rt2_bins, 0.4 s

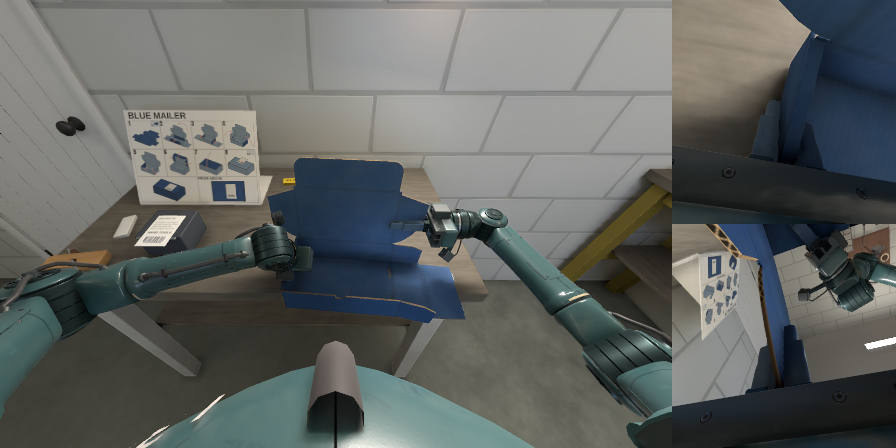R 513 -136 981, 6 100 -2, -99 6 8, 3. L 481 103 861, 47 -4 -88, -5 -100 2, 10. Base. Head 0 43. Camera 108 0 1352, 73 0 -68, 0 -100 0

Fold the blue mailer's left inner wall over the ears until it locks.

0 126 127 136 127 115 129 209 128 127 133 129 128 128 238 128 128 128 128 128
